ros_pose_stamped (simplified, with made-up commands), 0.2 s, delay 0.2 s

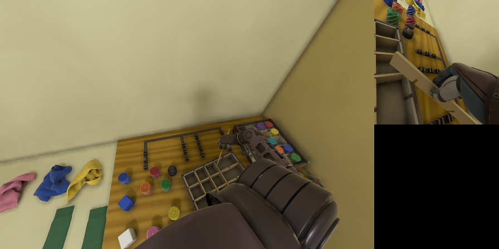R 305 -401 933, 0 0 -100, 85 53 0, 1, tips 13 32 104, 19 46 105, 6 46 105, -9 36 47, -18 35 43. Base. Camera 114 -43 1586, 54 -32 -78, -52 -85 0
pose: {position: {x: 0.3045, y: -0.4009, z: 0.9327}, orientation: {x: 0.487, y: 0.874, z: 0.000, w: 0.001}}
gripper: {position: 0.0012}
thumb: {thumb_x: 0.0125, thumb_y: 0.0319, thumb_z: 0.1039}
index: {index_x: 0.0194, index_y: 0.0456, index_z: 0.1048}
middle: {middle_x: 0.0056, middle_y: 0.0459, middle_z: 0.1051}
ring: {ring_x: -0.0085, ring_y: 0.0356, ring_z: 0.0472}
little: {little_x: -0.0181, little_y: 0.0348, little_z: 0.0430}
base: {forward: 0.0000, left: 0.0000, turn_left: 0.000}

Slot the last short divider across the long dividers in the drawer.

pose: {position: {x: 0.2090, y: -0.3873, z: 0.9322}, orientation: {x: 0.272, y: 0.962, z: 0.001, w: -0.001}}
gripper: {position: 0.0000}
thumb: {thumb_x: 0.0144, thumb_y: 0.0453, thumb_z: 0.0989}
index: {index_x: 0.0180, index_y: 0.0397, index_z: 0.1022}
middle: {middle_x: 0.0049, middle_y: 0.0392, middle_z: 0.1019}
ring: {ring_x: -0.0086, ring_y: 0.0360, ring_z: 0.0468}
little: {little_x: -0.0175, little_y: 0.0340, little_z: 0.0435}
